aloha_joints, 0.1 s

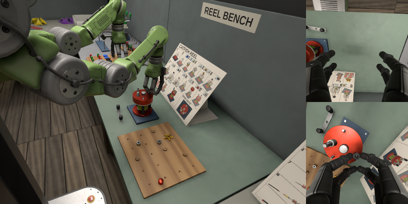R joints -36 35 18 53 129 135 135, 531 131 132, 0 0 -100, 86 51 0, 15, tips 18 -16 146, 18 15 147, -18 7 144, -18 -7 144. L joints 29 -16 86 45 114 155 -5, 446 401 203, 0 0 -100, -1 100 0, 108, tips 18 62 147, 18 -62 146, -18 -62 147, -18 62 147. Torso joints 776. Base. Camera 191 -527 588, 38 73 -57, 90 -42 6
[0.508, -0.272, 1.496, 0.793, 1.989, 2.706, -0.083, 0.86, 0.018, 0.062, 0.147, 0.018, -0.062, 0.146, -0.018, -0.062, 0.147, -0.018, 0.062, 0.147, -0.630, 0.613, 0.313, 0.933, 2.260, 2.362, 2.352, 0.12, 0.018, -0.016, 0.146, 0.018, 0.015, 0.147, -0.018, 0.007, 0.144, -0.018, -0.007, 0.144, 0.776, 0.000, 0.000, 0.000]

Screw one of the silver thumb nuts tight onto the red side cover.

[0.508, -0.272, 1.496, 0.793, 1.990, 2.706, -0.083, 0.86, 0.019, 0.063, 0.146, 0.018, -0.062, 0.147, -0.018, -0.062, 0.147, -0.018, 0.062, 0.147, -0.632, 0.643, 0.329, 0.851, 2.298, 2.303, 1.916, 0.14, 0.018, -0.017, 0.146, 0.018, 0.016, 0.146, -0.018, 0.009, 0.144, -0.018, -0.009, 0.144, 0.776, 0.000, 0.000, 0.000]
